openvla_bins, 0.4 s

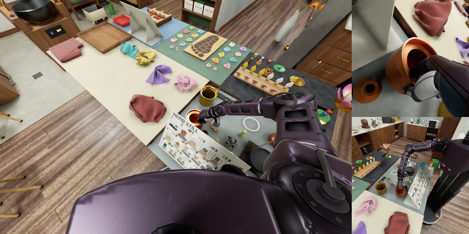R 177 34 762, 17 53 83, -89 -28 37, 1, tips 12 32 104, 20 48 104, 6 43 105, -9 36 47, -18 35 43. Base. Camera 776, 0 -47 -88

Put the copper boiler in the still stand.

127 129 128 129 126 129 0 128 128 128 128 128 128 128 128 128 128 128 128 128 128 128 128 128 128
